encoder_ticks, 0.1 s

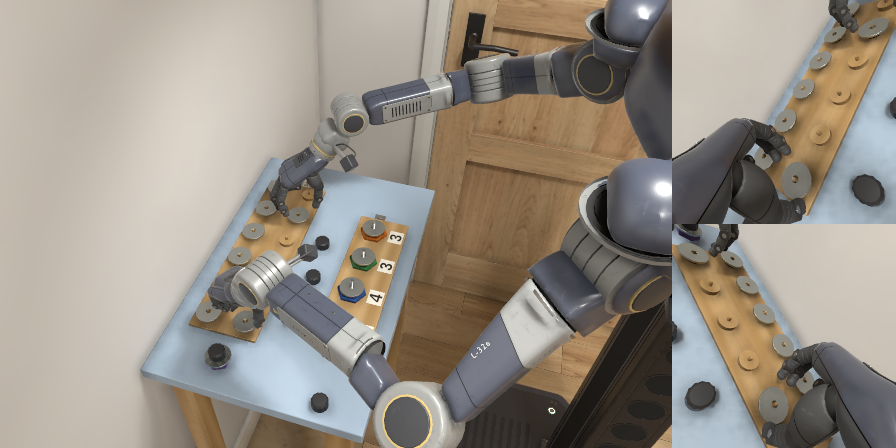R joints 38 58 -84 68 59 -47 -2, 607 -139 53, -1 0 -100, 85 53 -1, 52, tips 15 13 125, 24 80 125, 6 80 125, -10 40 66, -21 39 59. L joints 38 53 -76 68 56 -51 -7, 607 150 53, -1 0 -100, -85 53 1, 52, tips 15 -13 124, 24 -80 125, 6 -80 125, -10 -40 66, -21 -39 59. Torso joints 647. Base. Camera 257 710 935, 21 -67 -72, -95 -30 0
2475,2708,1091,2824,2724,1518,2030,52,15,13,125,24,80,125,6,80,125,-10,40,66,-21,39,59,2479,2655,1180,2822,2682,1471,1966,52,15,-13,124,24,-80,125,6,-80,125,-10,-40,66,-21,-39,59,647,0,0,2048

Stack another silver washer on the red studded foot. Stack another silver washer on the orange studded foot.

2459,2705,1101,2781,2741,1538,1996,51,15,13,125,24,80,125,6,79,125,-10,40,66,-21,39,59,2460,2656,1189,2780,2696,1493,1937,52,15,-14,124,24,-80,125,6,-80,125,-10,-40,65,-21,-39,59,647,0,0,2048
